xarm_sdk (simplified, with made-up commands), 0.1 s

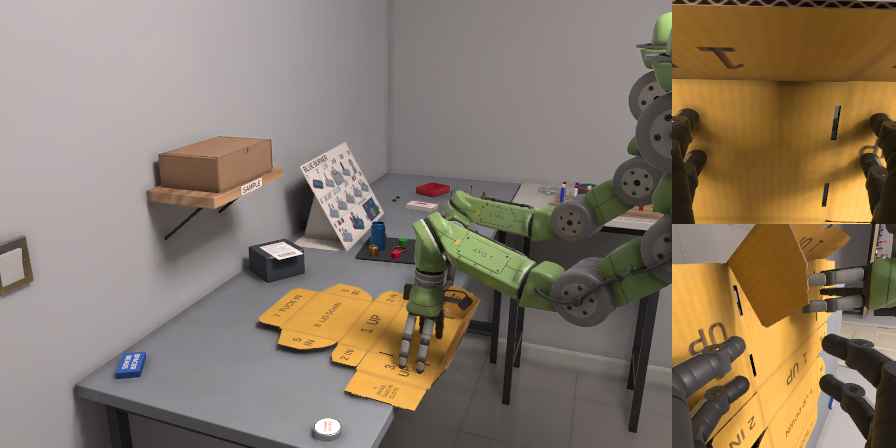R 518 -142 931, 7 86 -51, 4 51 86, 59, tips 18 -37 147, 18 37 146, -18 37 146, -18 -38 147. L 488 65 875, 7 0 -100, 0 100 0, 126, tips 19 74 146, 18 -74 147, -18 -73 146, -18 74 147. Base. Camera 193 1173 1525, 38 -87 -31, -92 -40 -2
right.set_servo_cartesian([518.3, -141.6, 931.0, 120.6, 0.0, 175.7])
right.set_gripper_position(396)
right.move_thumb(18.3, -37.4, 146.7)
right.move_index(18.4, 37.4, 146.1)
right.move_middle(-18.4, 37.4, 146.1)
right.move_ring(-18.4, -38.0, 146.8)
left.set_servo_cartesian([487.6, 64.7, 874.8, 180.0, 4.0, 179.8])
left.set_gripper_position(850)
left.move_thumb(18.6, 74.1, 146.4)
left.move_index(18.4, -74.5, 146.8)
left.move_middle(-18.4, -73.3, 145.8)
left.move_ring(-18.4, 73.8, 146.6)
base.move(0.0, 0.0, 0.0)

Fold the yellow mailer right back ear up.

right.set_servo_cartesian([567.4, -160.6, 939.1, 123.2, -0.1, 177.6])
right.set_gripper_position(402)
right.move_thumb(18.1, -38.0, 146.7)
right.move_index(18.4, 36.7, 146.5)
right.move_middle(-18.4, 36.7, 146.5)
right.move_ring(-18.4, -37.8, 146.9)
left.set_servo_cartesian([482.5, 65.3, 860.9, 180.2, 8.6, 179.8])
left.set_gripper_position(792)
left.move_thumb(19.4, 68.9, 148.3)
left.move_index(18.4, -71.2, 148.2)
left.move_middle(-18.4, -71.1, 147.3)
left.move_ring(-18.4, 71.1, 147.5)
